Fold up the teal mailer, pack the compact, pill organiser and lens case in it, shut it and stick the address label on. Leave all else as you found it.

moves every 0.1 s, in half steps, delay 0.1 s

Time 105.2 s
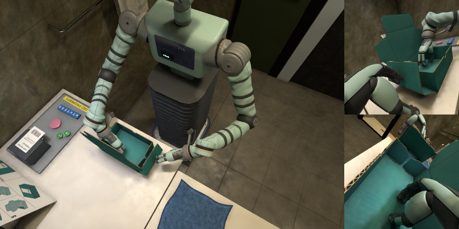C561 R431733331499600500569500428030t512518605i518560605m504561605e411702417 L485717317456586527583528548063t512498604i517422605m504423605e582709354

Ri499502501 L445482529470516505500t500501500e460514502
L443492530468514506500t500499500i500502500m500501500e459516511
L452506525465512505500t500495500i500505501m500502500e465518520
L462514519465508505500t501490500i499508501m500504500
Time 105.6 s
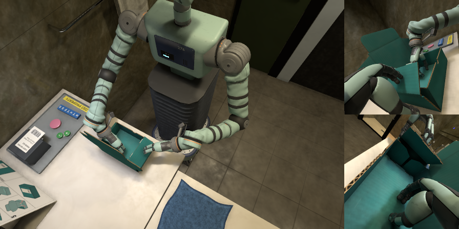C561 R431733331500600499570500428030t512518604i518560605m504561605e411702417 L473714322455589511587541528065t512499604i518420605m504423605e573712355

Ri500503500 L471520513466506500500t501500500i500503500m500501500
L475524512468504495500t500501500i500503500m500501500
L480528510470502490500
Rt503501500 L485528506472500487500t500497500i500504500m500503501
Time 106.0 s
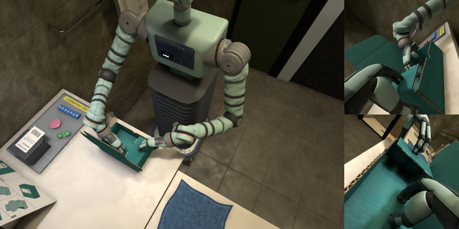C561 R430733331500600499570500428030t512518604i518561605m504561605e411702417 L467719325456589489588545514059t513496604i518425605m504424605e568715360

L490528502475498490500i500503500m500501500
Rm499500500 L494524500481500494500t500493500i500505500m500503500
L496520500487500499500t500493500i500505500m500504500
Ri500502501 L497516497491502499500t500494500i500505500m500504500
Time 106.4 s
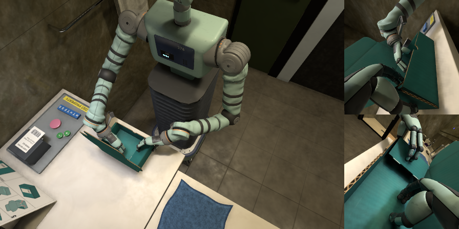C561 R430733331500600499570500428030t512518604i518561605m503561605e411702417 L465725325461588473591542506052t513491605i518428605m503425605e566717364

R499514503 L499512496493504498500t500494500i500505500m500505500
L499510496492506497500t501494500
L497508497493508494500t501494499i500504500m500505500
Rt503500501 L497508497493508494500t501493499i500505500m500505500
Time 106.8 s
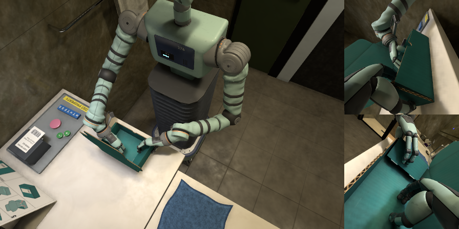C561 R430733331500600499570499428030t512518604i518561605m503561605e411702417 L465728324461587469591541500043t512487605i518433605m503429605e567717364

L499506496493508494500t502492499i500506500m500506500
L499502496495508493500t502490499i500506500m500506500
L499502496497508493500t502489498i500507499m500506499e497494482
L499500496497510493500t501488498i500507499m500506499
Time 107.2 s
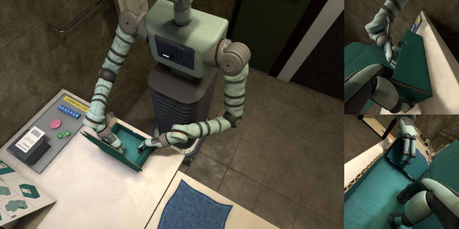C561 R430733331500600500570500428030t512518605i518561605m503561605e411702417 L464729323464587468593536492034t513482604i517438605m503434605e567715360

L499500496495514491500t501488498i500507499m500506499
Rt504500500 L499500496489518489500t501487497i500507498m500506499
L501498497489522487500t501486497i500508498m500507499
Ri499502500 L500498496489526487500t501486496i500509498m500507499
